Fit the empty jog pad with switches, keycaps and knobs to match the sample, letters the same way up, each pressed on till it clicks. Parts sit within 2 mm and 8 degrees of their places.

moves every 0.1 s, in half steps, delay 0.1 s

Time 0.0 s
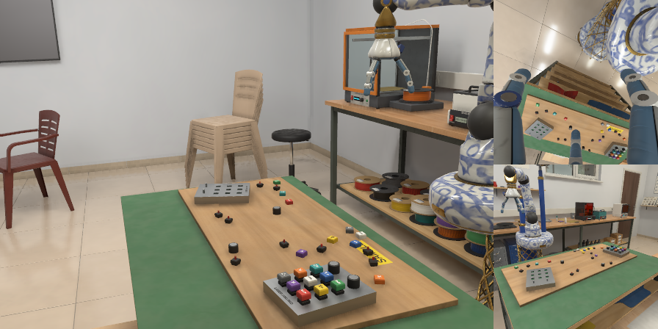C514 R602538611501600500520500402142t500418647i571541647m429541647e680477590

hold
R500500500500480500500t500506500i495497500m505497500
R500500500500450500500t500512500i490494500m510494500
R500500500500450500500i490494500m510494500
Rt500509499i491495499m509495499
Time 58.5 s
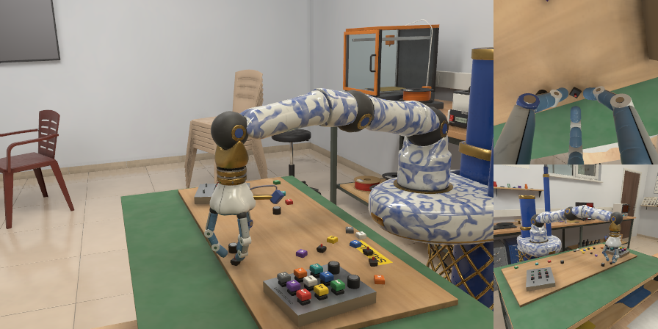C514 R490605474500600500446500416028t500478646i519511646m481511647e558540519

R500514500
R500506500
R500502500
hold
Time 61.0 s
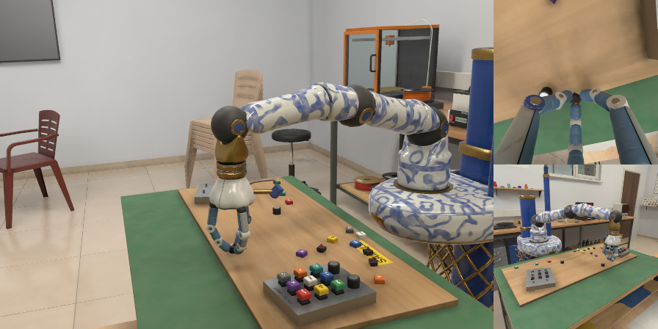C514 R490600476500600500447500415015t500486646i514508646m487508646e559537519

R496456585502488500500
R495472603502486500500
R493490616502486498500e518438537
R494498623502486498500e512448540
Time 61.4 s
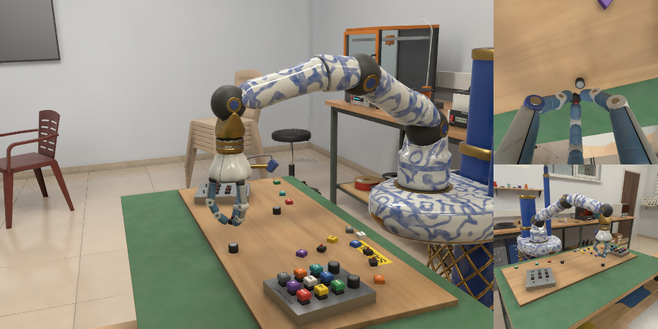C514 R489593495500600500455499411015t500486646i514508646m487508646e563520525

R493500625502484500500e507454544
R493500625500484500500
R494498623502484500500
R494498621502486498500
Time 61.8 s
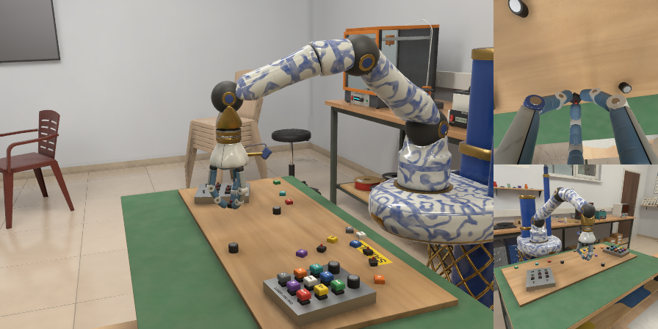C514 R487593522500600499466499406015t500486646i514508646m487508646e565510535

R496500621502486498500
R494500623502484500500
R494498623502484500500e490490547
R494498623502484500500e488494547
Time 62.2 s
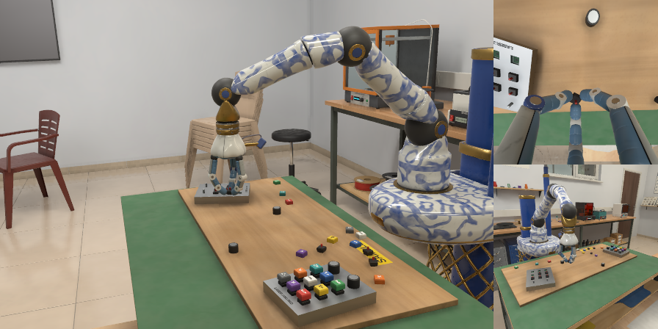C514 R485593547500600500477500403015t500486646i514508646m487508646e563505546

R496500621500484498500e486498550
R496500623500484500500
R494502619502486500500
R495508605502488500500t500504498i492497496m508497496
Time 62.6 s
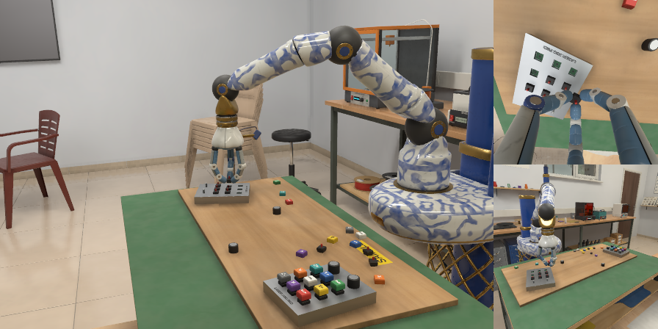C514 R484593574500600499489499401015t500486646i514508646m487508646e560504558

R496516585502490500500
R498520562502492500500
R497520540502494500500
R499514520
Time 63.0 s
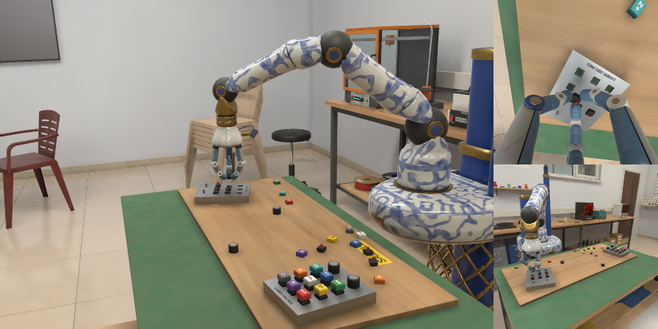C514 R483596590500600500496500400015t500486646i514508646m487508646e556506567

R501506506500500500500
hold
R500500500
hold
hold
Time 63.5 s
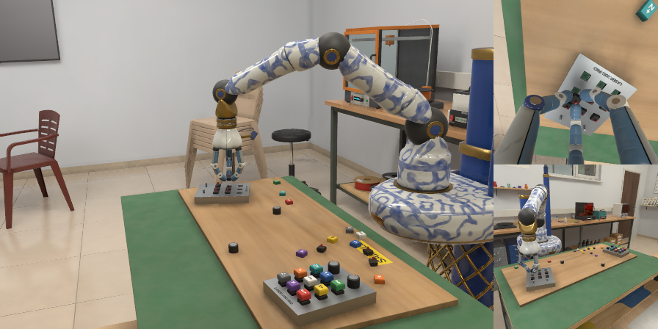C514 R483598592500600500496500400015t500486646i514508646m487508646e556507568

hold
R500510500498498500500
R498520502
R498520502
R500514500498500500500
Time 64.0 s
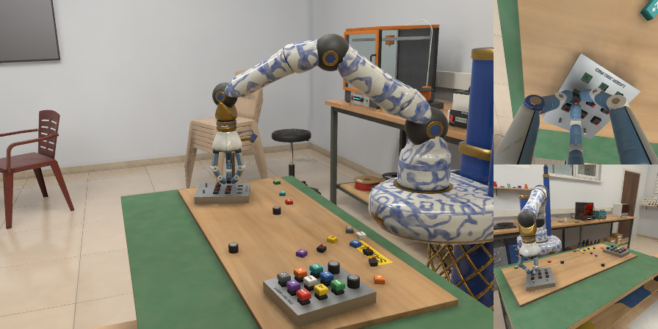C514 R482601592500600499497499400015t500486646i514508646m487508646e555508569

R500508500
R500506500
hold
hold
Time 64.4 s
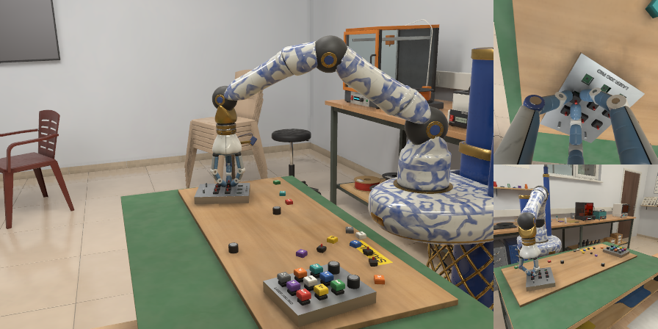C514 R482602592501600498497498400015t500486646i514508646m487508646e554509569

hold
R502498500t500510495i484494491m516493491
Rt500519490i474488483m526487483
Rt500523486i469485477m530484476
R500500500t500516491i476488485m524488484
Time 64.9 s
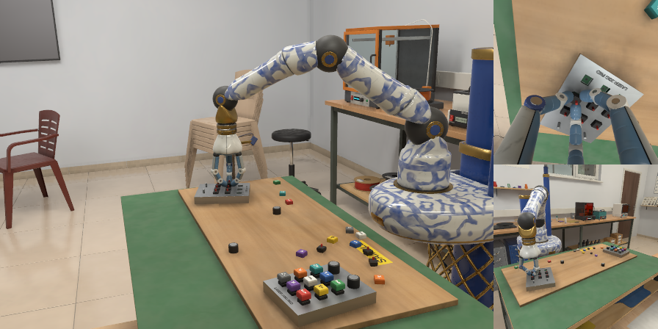C514 R483602592501600498497498400012t500488645i513508645m487507646e554509569

Rt500504498i492496496m508496496
Rt500496502i502501501m499502501
Rt500495501i502502500m498502500
Rt500496500i502502500m498503500
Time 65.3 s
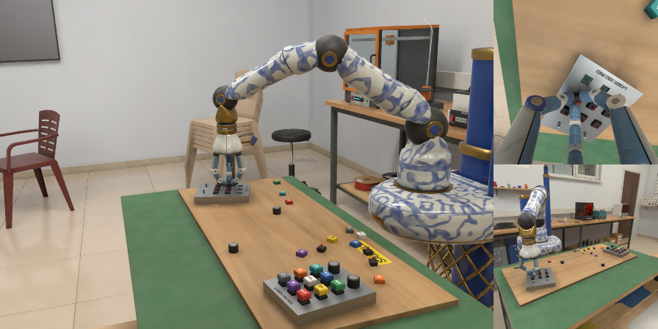C514 R483602592500600498497498400013t500488645i514507645m486507646e554509569

Rt500496500i502502500
Rm499502500
hold
R500498500t500499500
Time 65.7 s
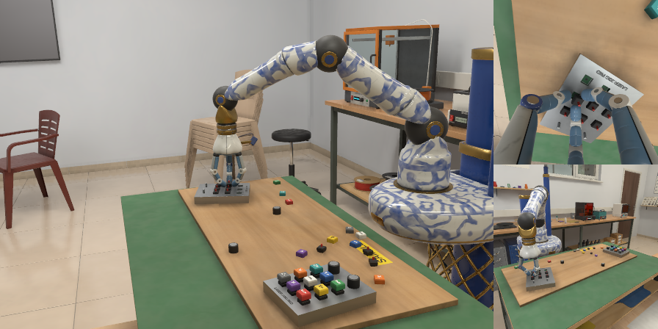C514 R483602592501600498497498400020t500483645i516509645m484509646e554509569

R500482500502500500500t500498501i500500501m499501501
R500466500504500501500t500500501m501500501
R500472500t500502501i498499501m503498501
Rt500503501i497498501
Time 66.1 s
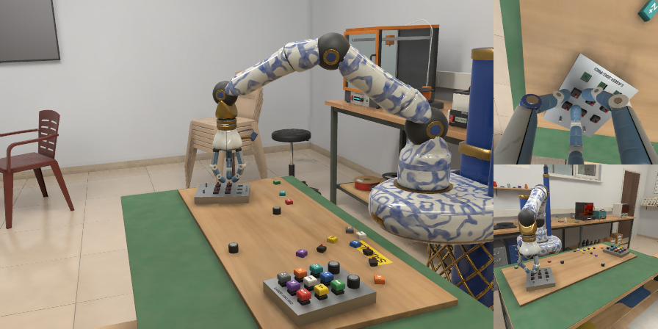C514 R483598592500600500497500400021t500482646i517510646m484510647e555508569

Rt500504500i496498500m504497500
Rt500504500i496498500m505497500
R500500500t500505500i495497500m505497500
Rt500504500m505497500
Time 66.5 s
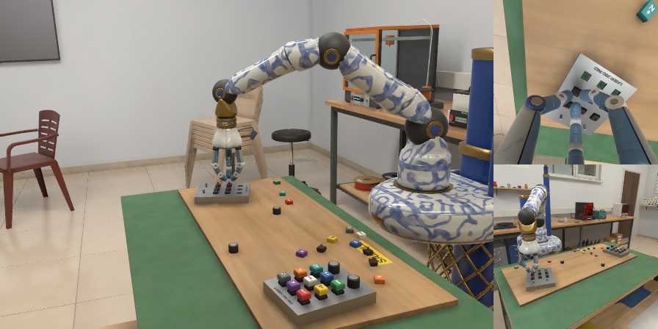C514 R483598592500600500497500400012t500487646i513507647m488507647e556507569

Rt500505500i496497500m505497500
Rt500505500i495497500m505497500
Rt500505500i495497499m505497499
R500502500t500504500i495497500m504498499
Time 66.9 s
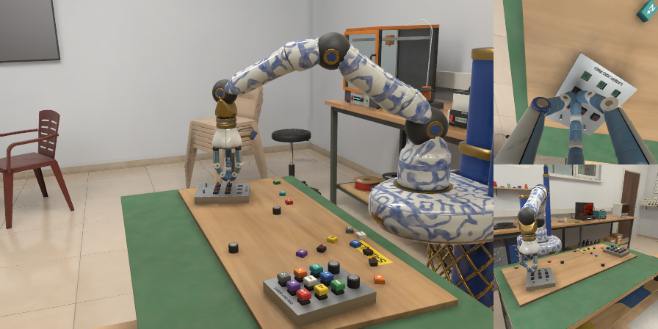C514 R483598592500600500497500400001t500492647i508505647m493504648e555507569

R500510500t500504498i494497497m507496496
R500520500t500505497
R500524500t500505497i494496496m508495496
R500522500i495497497
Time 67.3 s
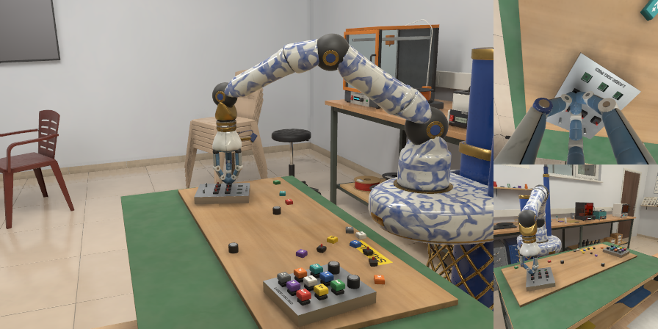C514 R483600592500600500497500400000t500494646i505503646m496503646e555508569

R500522500t500506497i493496496m508495496
Rm509495495
R500518502
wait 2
R500500500t500503499i496498499m505497498e501502494
R500480498t500499500i499500500m500500501e506494491
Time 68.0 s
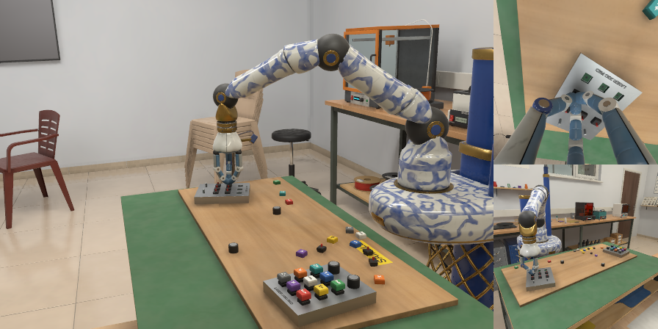C514 R483601592500600500497500400000t500494646i506502646m495503647e555508569

R509464485500502500500t500499500i501501500m499500500
R518456466500506500500t500495500i505503500m495503499
R528470442500510500500t500490500i509506500m491505499
R535488423500512500500t500487500i512508500m487507499
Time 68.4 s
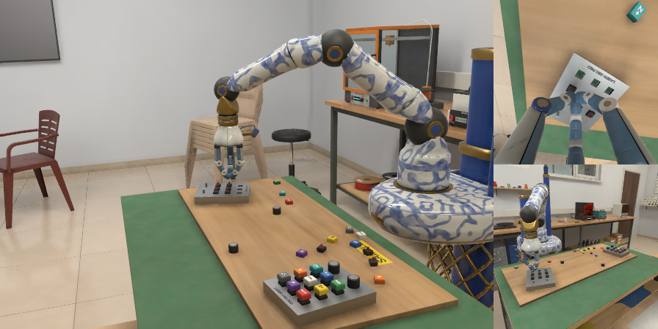C514 R484594588500600500495500400000t500492647i507504646m493504647e558505566

R546498406500516500500t500489500i510506500
R552500395498518500500
R553500389498518498500
R553498389498518498500e547478449
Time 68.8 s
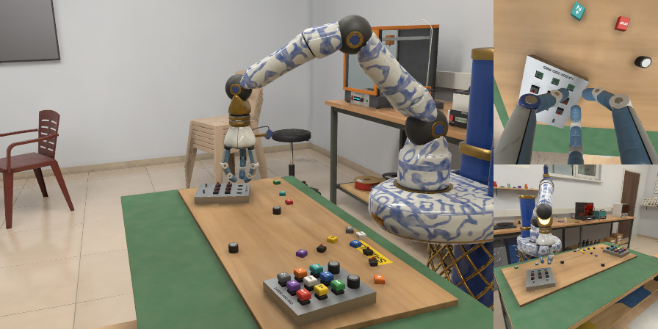C514 R494593569499600500484500401026t500479647i518511646m482510646e568497557

R553498389500520500500
R555500388500520500500
R555500390498518498500
R555500390498518498500
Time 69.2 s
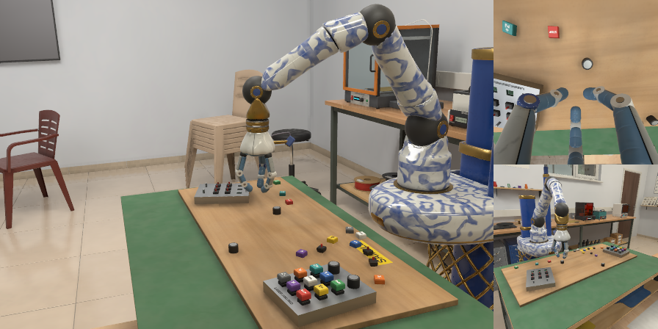C514 R506593546499600500470500405028t500478647i519511646m481511647e578492547

R553500389498518498500
R553500387498518500500
R555500390498518500500e537500460
R555500390498518498500
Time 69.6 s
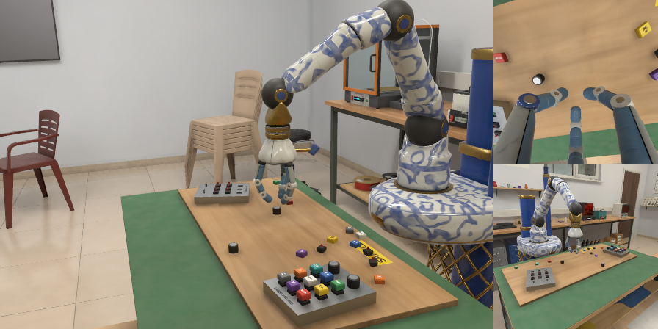C514 R518593522499600500457500410028t500478647i519511646m481511647e587490540

R553506389498518498500
R550512393498518500500
R546522404500516500500
R539530421500514500500
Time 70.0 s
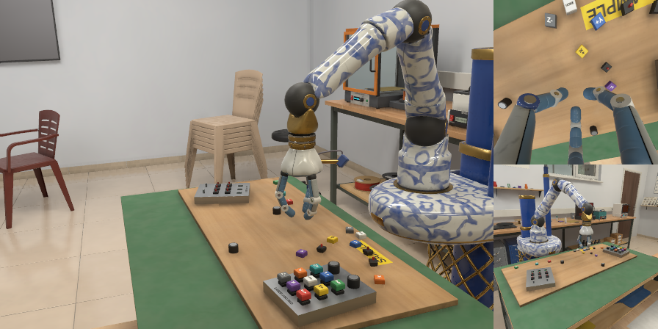C514 R530594499500600500445500416028t500478647i519511646m481511647e593492531

R528530444498510500500
R518522463498506500500
R509512483
R503504494
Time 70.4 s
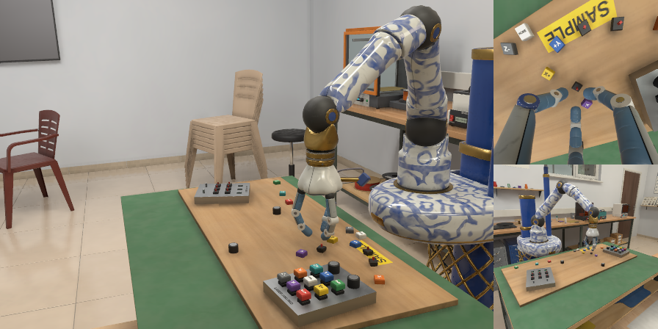C514 R537600486500600501439501421028t500478647i519511646m481511647e595496524

hold
hold
hold
R500512502
R501524504
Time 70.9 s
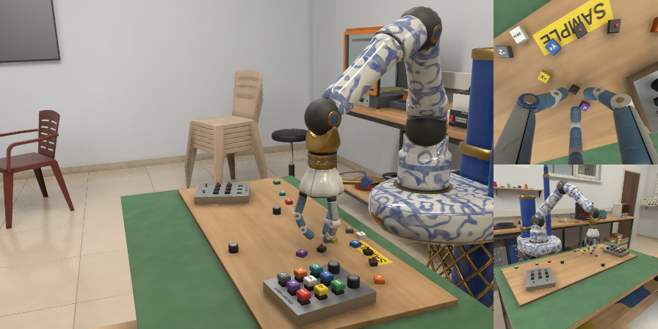C514 R537601485500600500439500421028t500478647i519511646m481511647e595496523

R502530502
R502528502
R500522500e500510488
R500514500
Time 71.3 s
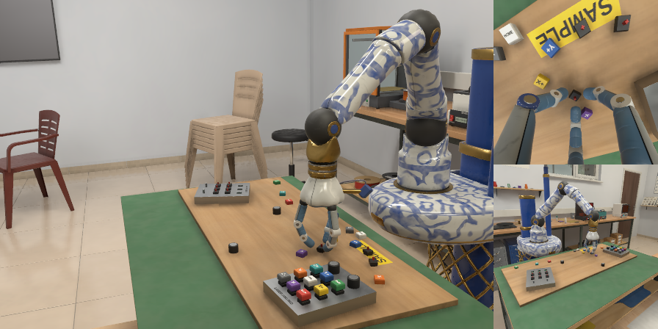C514 R537606486500600500439500421028t500478647i519511646m481511647e594498522

R500506500
hold
Rt500503500i499499500m502499500
R500500500t500505500i497498500m504498500
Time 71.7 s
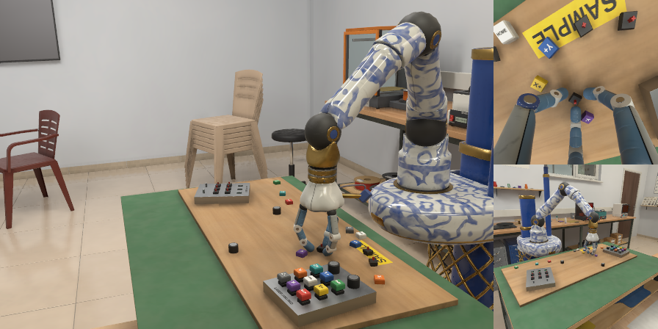C514 R537608486500600500439500421028t500478647i519511646m481511647e594499520

Rt500505500
Rt500505500i497498500m504498500
Rt500505500i496498500m504497500
Rt500505500m504497500
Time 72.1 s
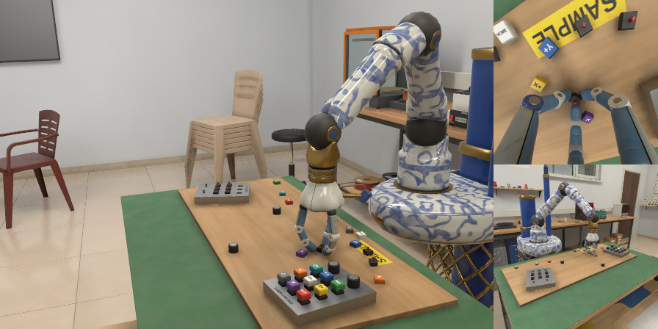C514 R537608486500600500439500421019t500484647i516509646m485509647e594499520

Rt500503500i496498500m505497500
Rt500502499i497498499m504498498
Rt500505497i493496496m508496495
Rt500506496i492495495m509496494
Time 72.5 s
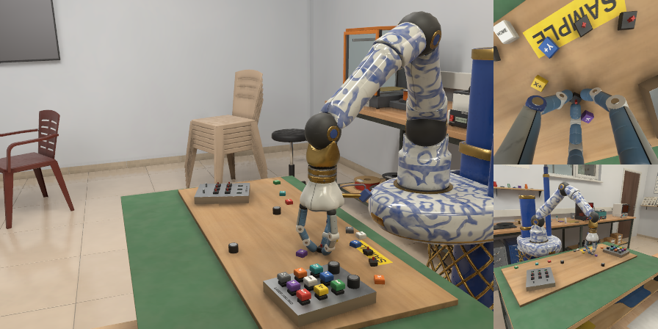C514 R537608486500600500439500421016t500486647i515508647m486508647e594499520

Ri492496496m508496496
hold
hold
R500480500t500505498
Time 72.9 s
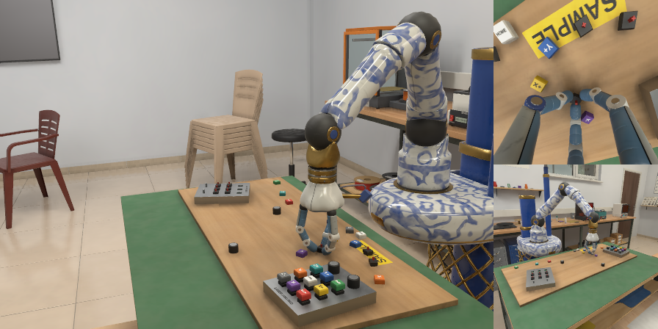C514 R537608486500600500439500421014t500487646i514508646m487508646e594499520

R499460504
R493450519500498500500
R482448537500494500500
R469450562500488500500
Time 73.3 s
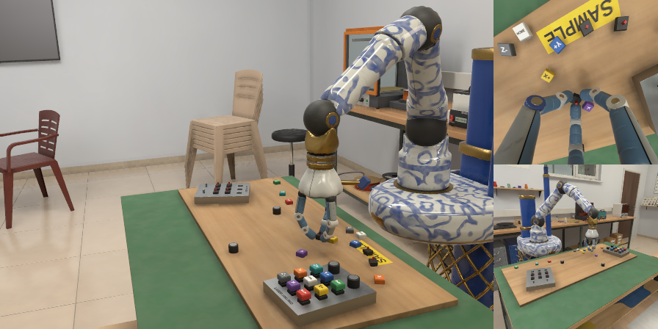C514 R536600488500600500440500420014t500487646i514508646m487508646e595496524

R458458580500484500500
R449476601500480500500
R443492612502476500500
R440498620502476500500e466498535
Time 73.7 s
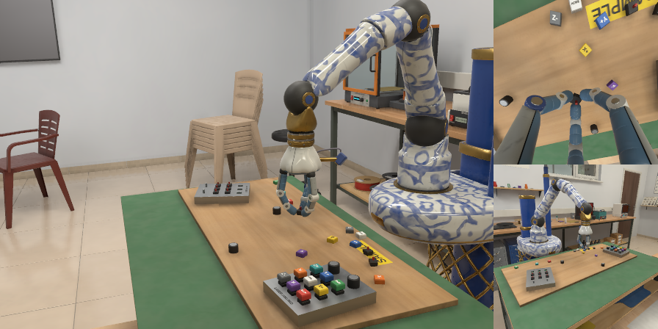C514 R526593506500600499451499413014t500487646i514508646m487508646e593491534

R440500620502476498500
R441500620502476500500
R441500620502476500500
R442498618502476500500
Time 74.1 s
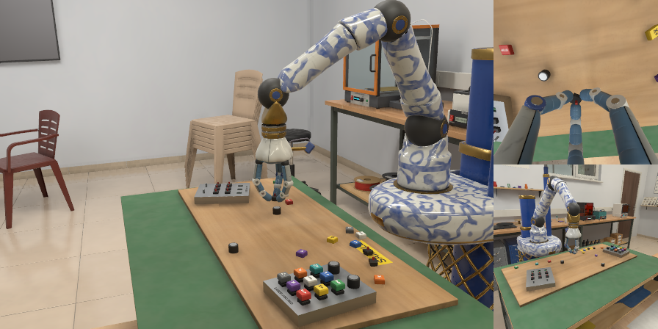C514 R513593532500600499467500406014t500487646i514508646m487508646e584490542

R440500618502476500500
R440500618502478502500e451520538
R442500616502478502500e451524538
R450508603502480500500e451526536
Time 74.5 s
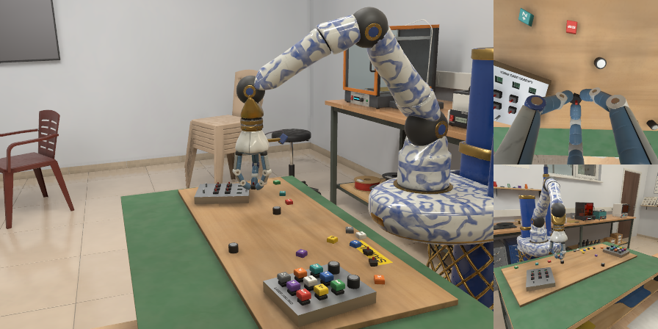C514 R500593557500600500484500401014t500487646i514508646m487508646e574494551

R458518584500482500500e456528533
R470522560500488502500
R481520539502492502500
R491512519
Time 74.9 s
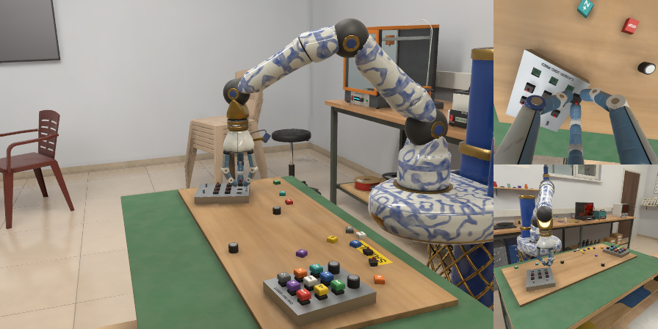C514 R491597573501600499495499400014t500487646i514508646m487508646e564500558

Ri492497496
hold
R500500500
hold
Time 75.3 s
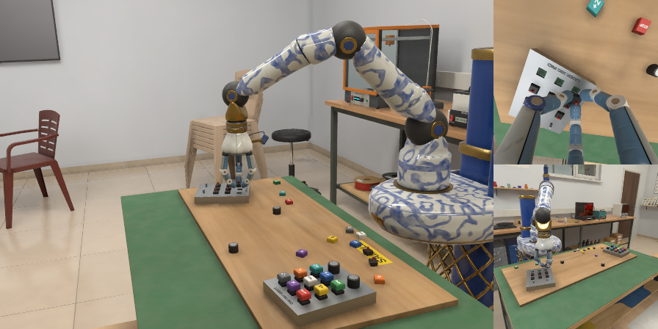C514 R491598574500600500497500400014t500487646i514508646m486507646e563501559

hold
hold
R502510502498502502500
R502520502
R500520502498502502500t500504498m509497496
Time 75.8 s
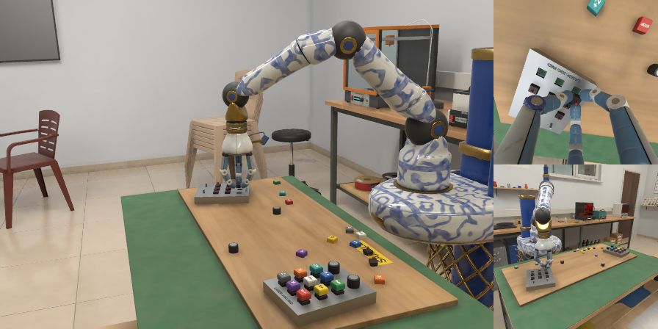C514 R491599574500600500496500400014t500487646i514508646m486507646e563501559

R500516502
R500510502
R500506500
hold
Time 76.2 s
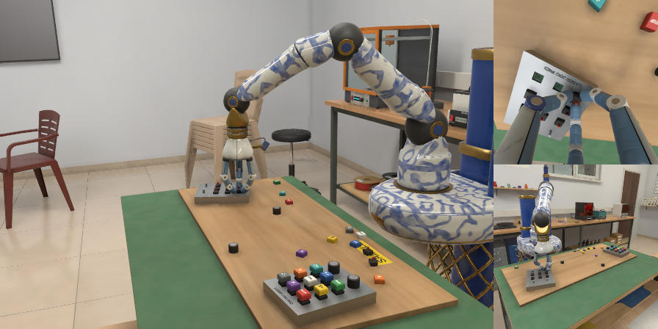C514 R491602575499600499495498400014t500487646i514508646m487508646e561502560

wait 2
R502500498t500510495i484492491m516492491
R502498498t500519490i475486483m526487482
Rt500523486i470484477m531484476
R500502500t500517490i476488484m524487483
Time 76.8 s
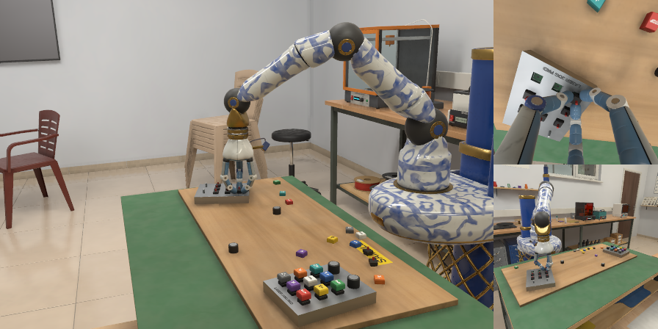C514 R491602575499600499495499400012t500488645i514507645m487507646e562502559

Rt500505498i492496496m508496496
Rt500490504i501505501m499504501
Rt500489505i502505502m498505502
Rt500490503i502505501m498505501
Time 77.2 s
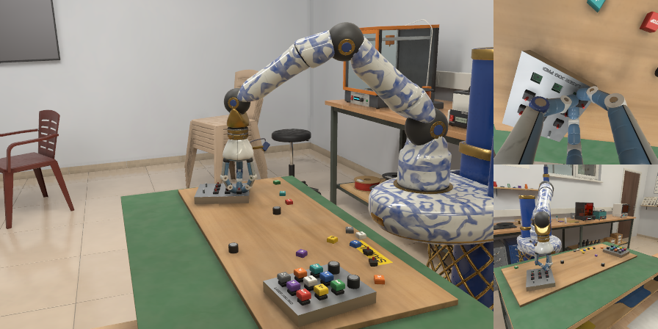C514 R491603575499600499495498400007t500494642i514503645m487504645e562502559

Rt500494501i502504500m498504500
Ri502504500m498503500
Rm498503500
R500498500
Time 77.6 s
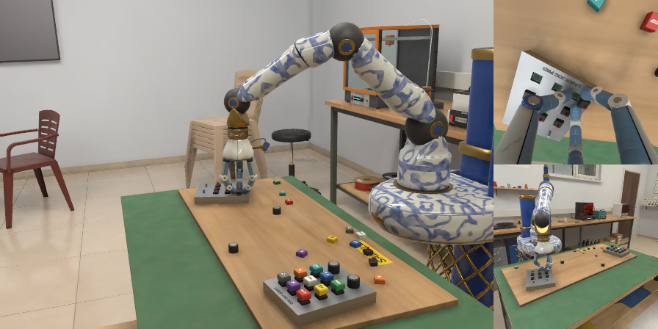C514 R491603575499600499495498400018t500484645i517508645m485509646e562502559

R500482500502500498500m498501501
R498466500t500498501
R498472500t500497501i499500501
Ri500500501
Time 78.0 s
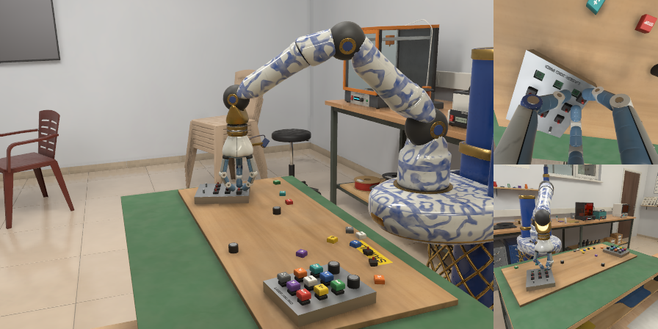C514 R491599574500600500495500400022t500483645i518510645m483510646e563501559

hold
Rt500502501i499500501m503499500
Rt500504500i496498500m504497500
Rt500505500i496498500m505497500
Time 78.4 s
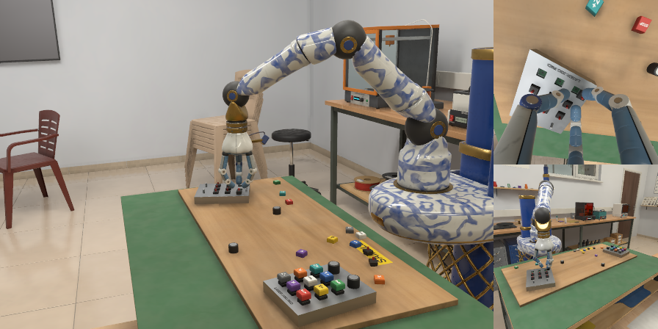C514 R491598574500600500495500400022t500482647i517510647m483510647e563501559

Rt500505500i495497500m505497500
Rt500505500i496497500m505497500
Rt500505500i496497500m505497500
Rt500505500i495497500m505497500
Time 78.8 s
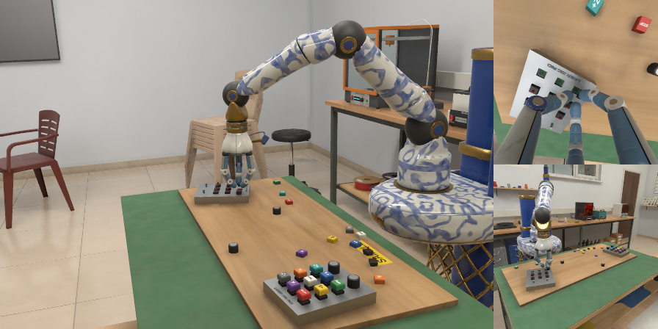C514 R491598575500600500495500400010t500488647i512507647m489506647e563501559

Rt500505500i495498500m505497500
Rt500505500i495498500m505497500
Rt500504500i495497500
R500502500t500503499i496498498m504497498
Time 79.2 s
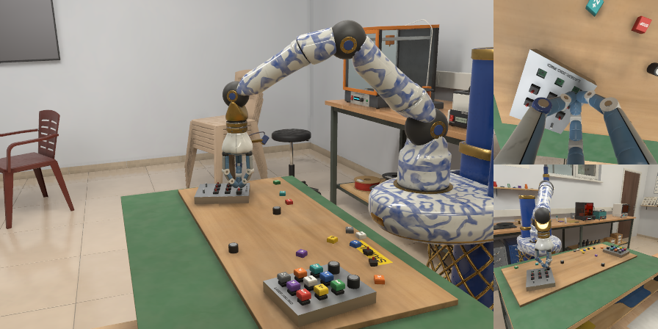C514 R491598575500600500495500400001t500493647i508505647m493504648e563501559

R500510500t500505498i494496497m507496496
R500520500t500506497i494496496m508495496
R500524500
R502528500i494497497
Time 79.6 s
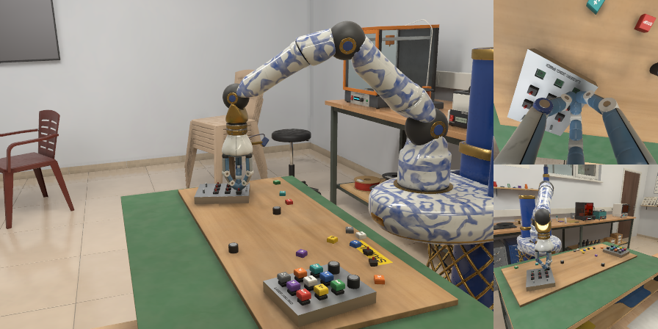C514 R490599574499600499495499400000t500493647i507503647m494503647e562501559

R502528500
R502528500t500505497m506497497
Rm506498498
Rm505500498
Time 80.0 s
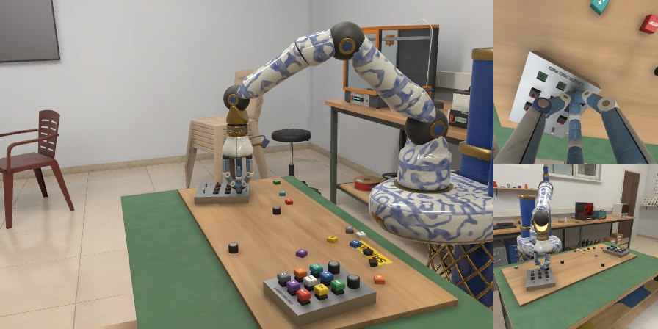C514 R491601576499600500495500400000t500490648i507500646m495500646e562501560

hold
Ri495502498m505502498
Rt500507496
R500508488
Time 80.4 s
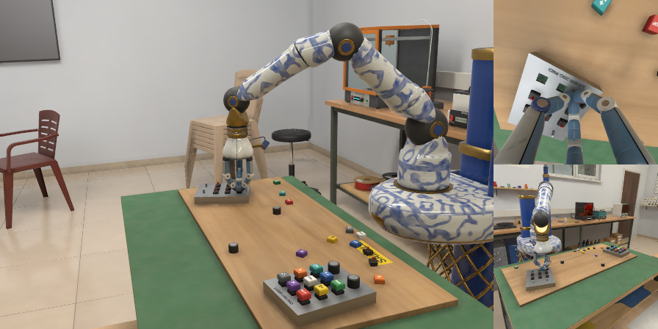C514 R491602576499600500495500400000t500490648i507499646m495500646e561502560

R500504488
R500500488t500506497i496502499m504503499
R500502490t500500498i501505500m498506500
Rt500493499i507508501m491510501
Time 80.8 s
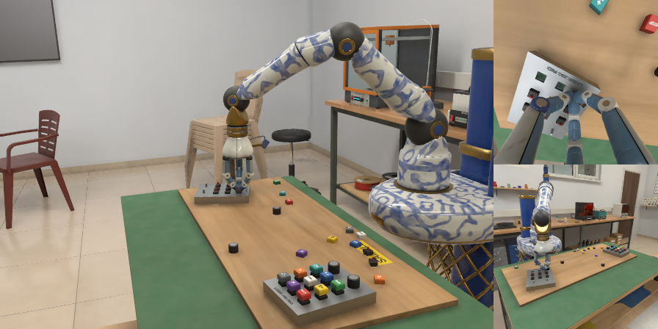C514 R491601575499600500495500400000t500491647i506502646m495502646e562502560

Rt500489500i510507501m488509501
Ri509506501m490506501
Rt500496500i505503500m495503500
R500494500t500498500i503502500m497501500
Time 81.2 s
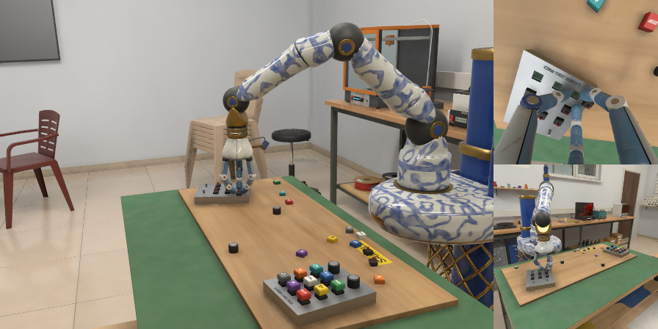C514 R491602574500600500495500400021t500481647i515509647m484511647e562502559

R500480500
R500472500t500498500i502501500m498501500
R502476500m499500500
R500486500
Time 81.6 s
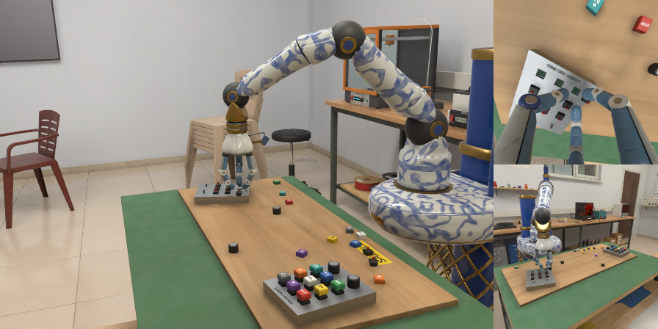C514 R491598575500600500495500400025t500479647i517510647m482511647e563501560

R500494500
Rt500501500m500499500
hold
R500502500
hold
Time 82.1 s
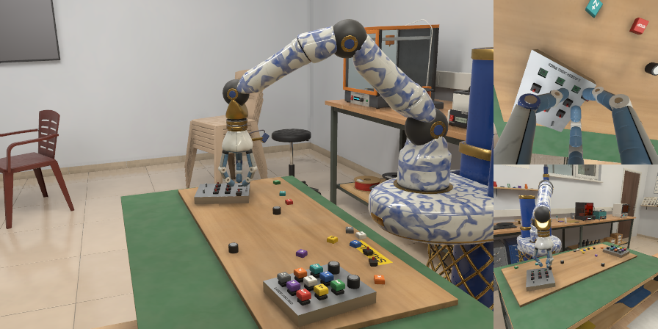C514 R491597575500600500495500400026t500479646i518511647m482510647e563500560

R500502500
hold
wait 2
R501496494t500498500i501500500m499501500
R500492488
